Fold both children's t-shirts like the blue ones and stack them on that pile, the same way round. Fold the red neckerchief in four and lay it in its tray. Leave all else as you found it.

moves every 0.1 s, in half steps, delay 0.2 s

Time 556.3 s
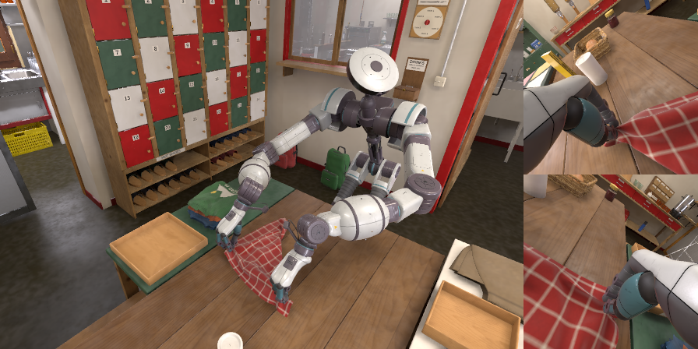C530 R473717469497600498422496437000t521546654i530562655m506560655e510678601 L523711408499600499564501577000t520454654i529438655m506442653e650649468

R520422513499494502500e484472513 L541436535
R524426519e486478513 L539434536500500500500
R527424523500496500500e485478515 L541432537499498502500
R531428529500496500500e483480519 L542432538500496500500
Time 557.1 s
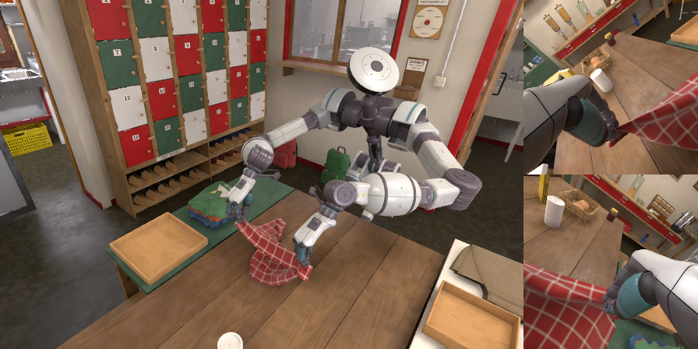C530 R484683476495600496428494430000t520546654i529561654m506560655e503668607 L541683423496600496571506570000t520454654i529438655m506442653e676639462

R541434542500496500500 L541432542500496500500
R543436542 L543432542500496500500e538466499
R543436542500498500500 L542434544500496500500
R543438542499496502500 L544436545
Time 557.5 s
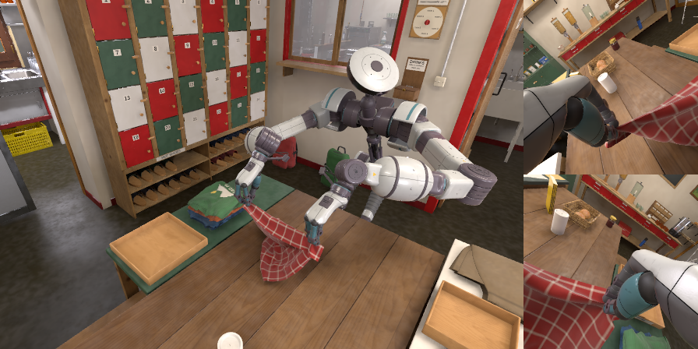C530 R492669485494600495430492429000t520546654i529561654m506560655e500664612 L549668432495600495569508572000t520454654i529438655m506442653e685633461

R543440542 L544438545500498500500
R544444541500498500500 L546442546500498500500
R543444542500498500500e491476511 L547444547498498499500e537474505
R545446543499498502500e490474513 L547444548497498501500e537472505
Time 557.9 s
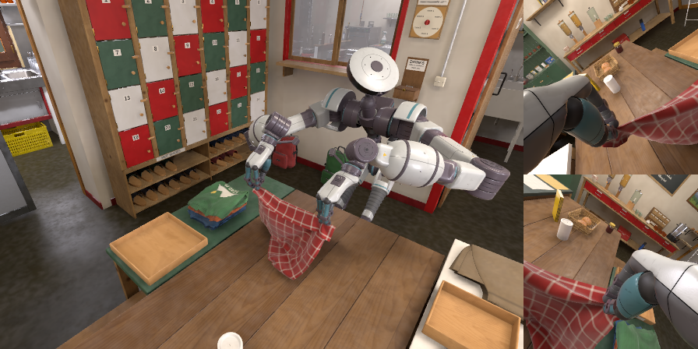C530 R502656494493600493432490427000t520546654i529561654m506560655e498660615 L558655441494600494568509573000t520454654i529438655m506442653e693628462

R546446546497498501500 L548446551497498501500e537476505
R547450547497498501500e490472513 L550450552499498502500e536480507
R547450548e483444525 L551450553499498502500e537478505
R549450549499500502500e476422535 L551448554499498502500e534476508
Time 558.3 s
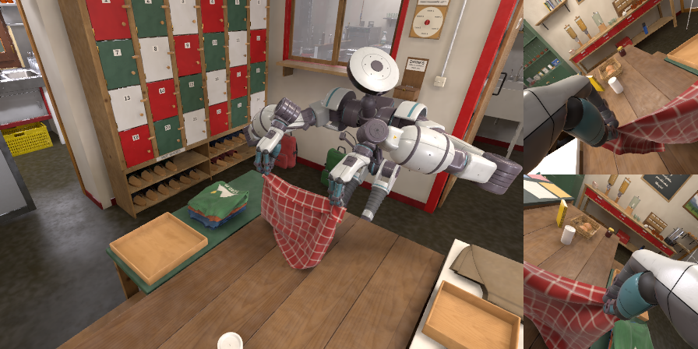C530 R511644503491599491434488426000t520546654i529561654m506560655e496656618 L568643451492599491566512574000t520454654i529438655m506442653e701623462

R551452553499498502500e477416543 L552452555497498501500e532480507
R551452554497498501500e480414546 L552452555e532480507
R551454553497498501500e485410546 L552454555499498502500e531478509
R547464548e491412542 L549464554500498500500
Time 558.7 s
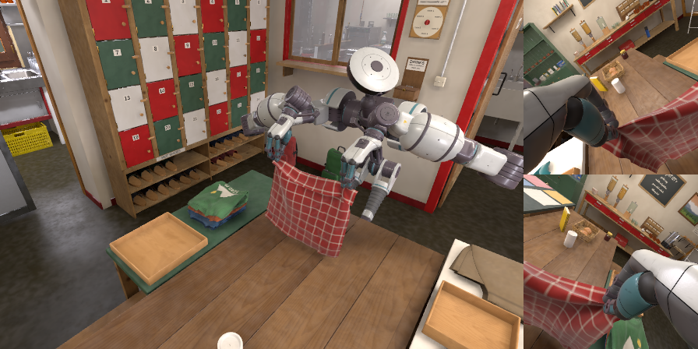C530 R521635513489599489435485426000t520546654i529561654m506560655e492643624 L579633462490599489565515575000t520454654i529438655m506442653e709619464

R541466542498498499500e496418540 L542466544498498499500
R529476530e497442533 L530476532
R517486521500500500500e501460518 L518486519500500500500
Re499484508 L508494508
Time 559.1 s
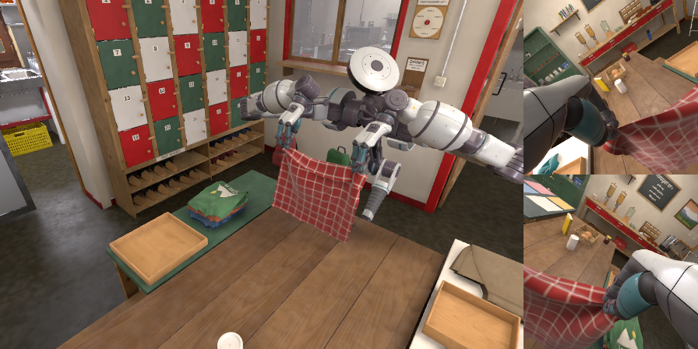C530 R531626524488598487436482425000t520546654i529561654m506560655e489625634 L589625473489599487564517575000t520454654i529438655m506442653e716615466

L502498501
hold
hold
hold
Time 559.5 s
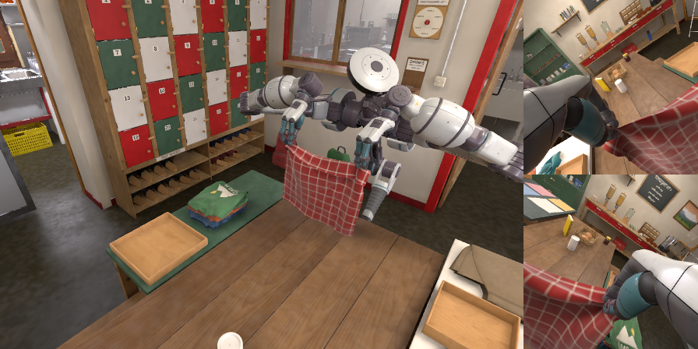C530 R534625527488598487436482426000t520546654i529561654m506560655e489620636 L592623476489599487564517575000t520454654i529438655m506442653e717615466

R502500501
R502500501
R502500501 L503500499
hold
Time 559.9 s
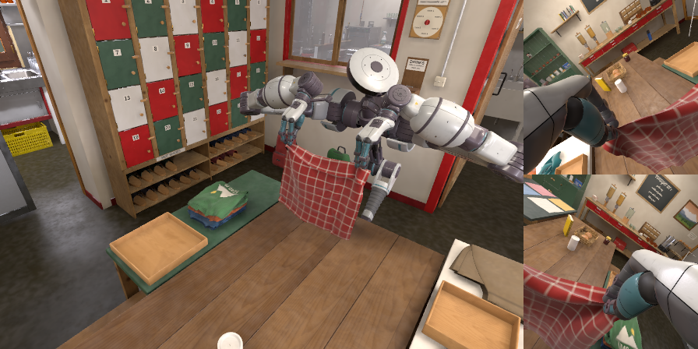C530 R533624526488598487436482426000t520546654i529561654m506560655e489620636 L592623476489599487564517575000t520454654i529438655m506442653e717615466

hold
hold
hold
hold
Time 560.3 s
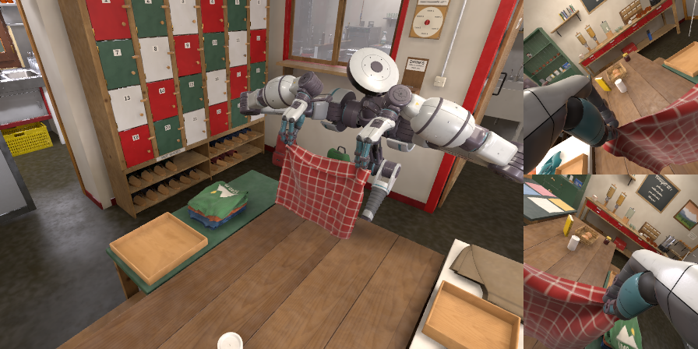C530 R534624527488598487436482426000t520546654i529561654m506560655e489620636 L592623476489599487564517575000t520454654i529438655m506442653e717615466

hold
hold
hold
hold
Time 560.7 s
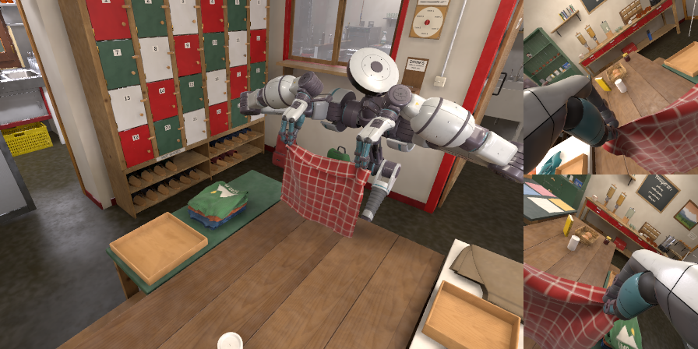C530 R534624527488598487436482426000t520546654i529561654m506560655e489620636 L592623476489599487564517575000t520454654i529438655m506442653e717615466

hold
hold
hold
hold
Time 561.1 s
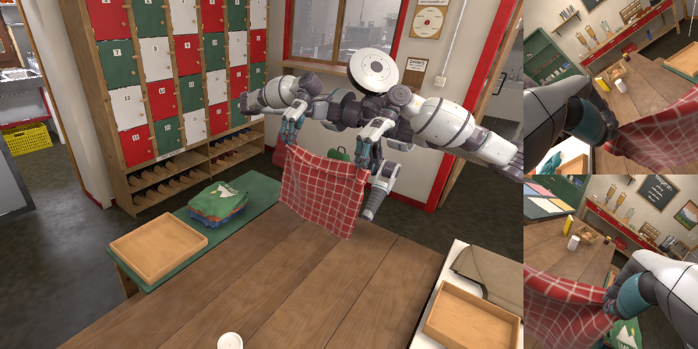C530 R534624527488598487436482426000t520546654i529561654m506560655e489620636 L592623476489599487564517575000t520454654i529438655m506442653e717615466

hold
hold
hold
hold
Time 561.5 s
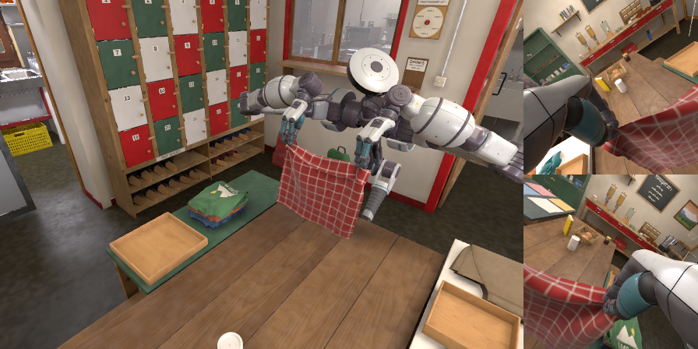C530 R534624527488598487436482425000t520546654i529561654m506560655e489620636 L592623476489599487564517575000t520454654i529438655m506442653e717615466

hold
hold
hold
hold
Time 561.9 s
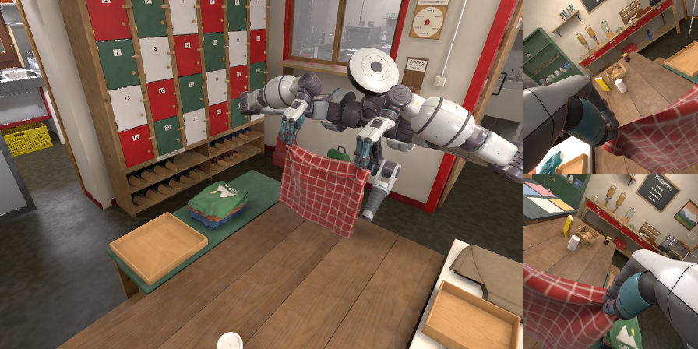C530 R534624527488598487436482425000t520546654i529561654m506560655e489620636 L592623476489599487564517575000t520454654i529438655m506442653e717615466

hold
hold
hold
hold
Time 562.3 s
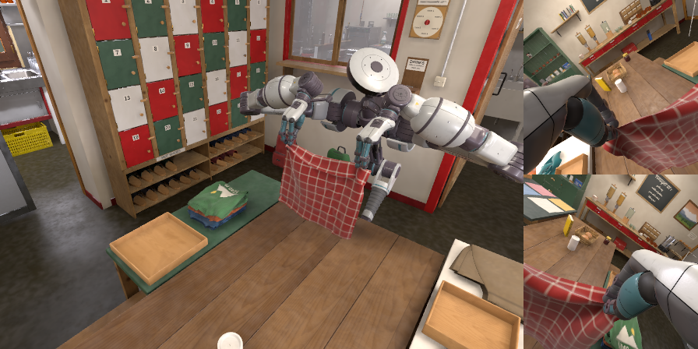C530 R534624527488598487436482425000t520546654i529561654m506560655e489620636 L592623476489599487564517575000t520454654i529438655m506442653e717615466

hold
hold
hold
R494500493 L494500493
R487500486 L487500486
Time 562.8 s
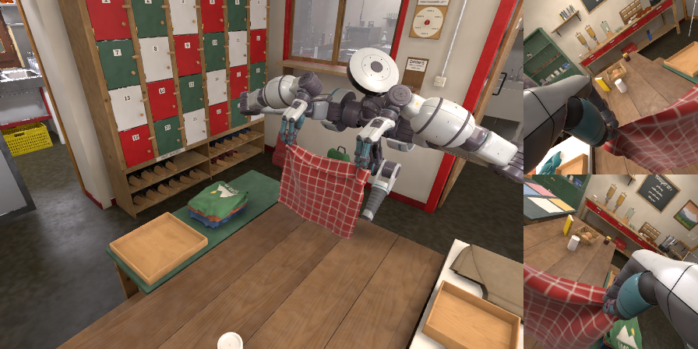C530 R534624527488598487436482425000t520546654i529561654m506560655e489620636 L592623476489599487564517575000t520454654i529438655m506442653e717615466

R475500472501500498500 L475500472
R463500460 L464502458e478496495
R452500449 L456502446501500498500
R447500442 L452502440
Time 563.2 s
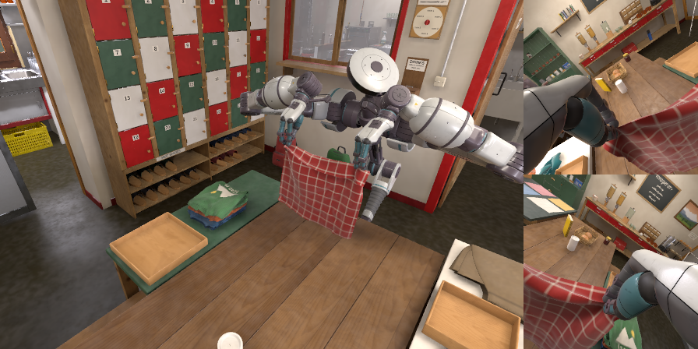C530 R532624525488598487436482425000t520546654i529561654m506560655e489620635 L590623474489599487564517575000t520454654i529438655m506442653e715615466

R443504441501500498500e504506476 L449506437
R444502439e504502476 L446504438502500501500
R445500440e505500474 L448502438e457498493
R445500441500498500500e506504470 L448502438500500500500
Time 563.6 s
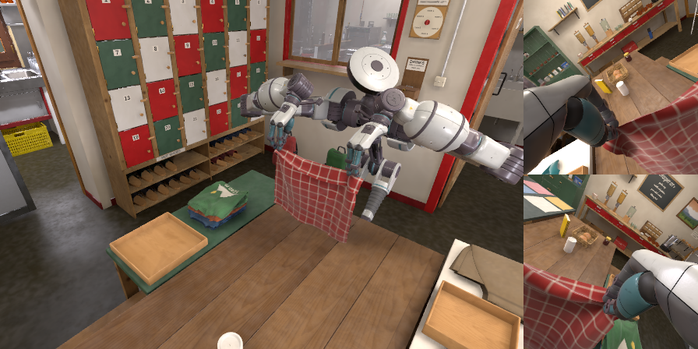C530 R522624514489599488436484425000t520546654i529561654m506560655e490621630 L581623463490599488564515575000t520454654i529438655m506442653e707615464

R445498441e507502468 L448500438
R445502441498500499500e508502466 L448506438
R446502438498500499500e510496467 L448504438500500500500
R446500438498500499500 L448504438
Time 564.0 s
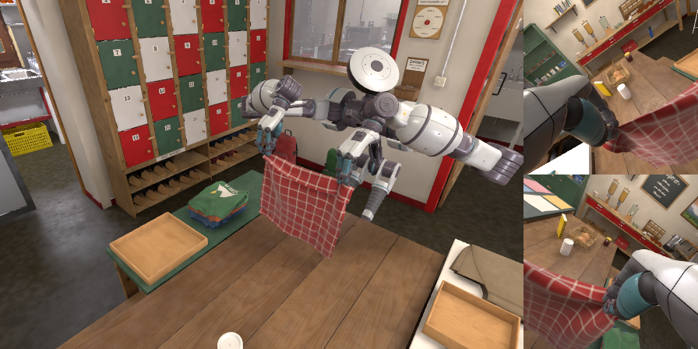C530 R509624500490599490436486424000t520546654i529561654m506560655e491621624 L569624448491599490564514575000t520454654i529438655m506442653e698615463

R447502440500500500500 L450506439
R447510440 L449512441500500500500
R446510438500500500500 L446510438
R445514440 L446514438500500500500
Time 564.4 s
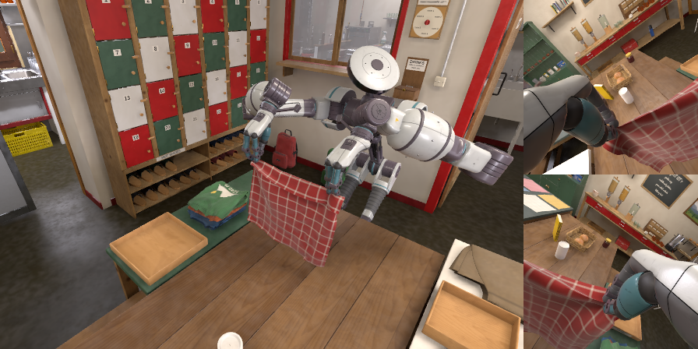C530 R498624487492599491436488424000t520546654i529561654m506560655e494620615 L558625435492599491564512576000t520454654i529438655m506442653e688615462

R445516440500500500500e518494453 L448516438
R450518439 L448516443500500500500e446496505
R454516445 L453516447
R461512453498500499500 L461508455
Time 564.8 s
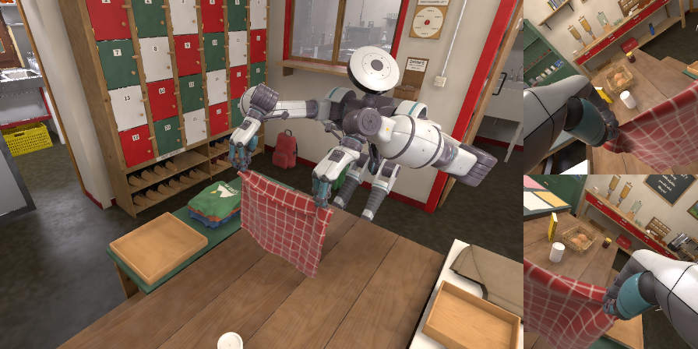C530 R488626475493599492436489424000t520546654i529561654m506560655e498620605 L548627423493599492565511576000t520454654i529438655m506442653e675616463

R472510468 L472508468
R485506480 L483506479
R493502491 L492502492500500500500
hold
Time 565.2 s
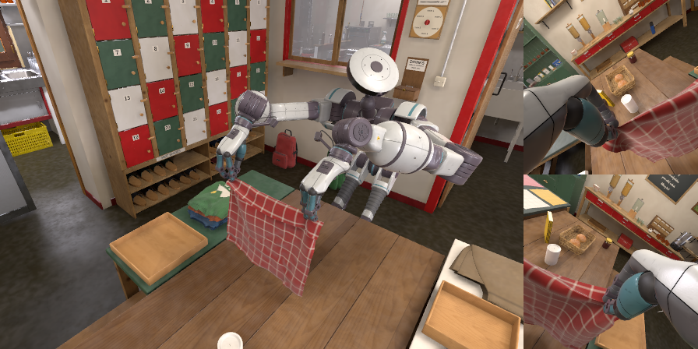C530 R478630464494600493436491424000t520546654i529561654m506560655e502620596 L539630412494600493565510576000t520454654i529437655m506442653e665615464

L500498500
L501500498497498501500
hold
L500500500500500500500
